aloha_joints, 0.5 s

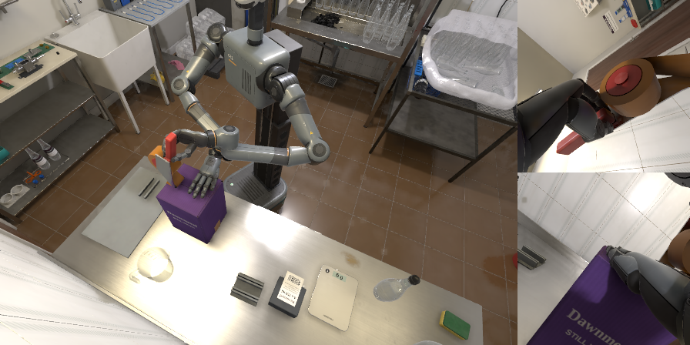R joints 62 6 -89 86 -8 -62 92, 493 276 248, 39 26 -88, 76 44 47, 26, tips 52 105 74, 33 143 96, 6 153 101, -22 145 96. L joints 4 66 -19 126 -45 -25 25, 586 228 498, 94 33 4, -31 92 -24, 16, tips 16 -27 124, 25 -59 125, 6 -59 124, -14 -60 120. Torso joints 819. Base. Camera 706 819 1195, -38 -42 -83, -79 62 4
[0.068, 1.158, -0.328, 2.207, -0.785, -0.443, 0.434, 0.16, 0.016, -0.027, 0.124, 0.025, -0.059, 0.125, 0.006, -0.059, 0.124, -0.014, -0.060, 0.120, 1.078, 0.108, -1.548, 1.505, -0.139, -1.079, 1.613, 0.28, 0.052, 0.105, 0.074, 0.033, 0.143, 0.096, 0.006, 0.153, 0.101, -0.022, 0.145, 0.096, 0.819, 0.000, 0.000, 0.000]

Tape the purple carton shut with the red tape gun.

[0.077, 1.158, -0.344, 2.197, -0.780, -0.444, 0.430, 0.00, 0.021, -0.063, 0.108, 0.023, -0.037, 0.115, 0.006, -0.047, 0.119, -0.014, -0.056, 0.119, 1.052, 0.271, -1.587, 1.794, -0.144, -1.122, 1.560, 0.28, 0.053, 0.105, 0.074, 0.034, 0.143, 0.096, 0.006, 0.154, 0.101, -0.022, 0.145, 0.097, 0.818, 0.000, 0.000, 0.000]
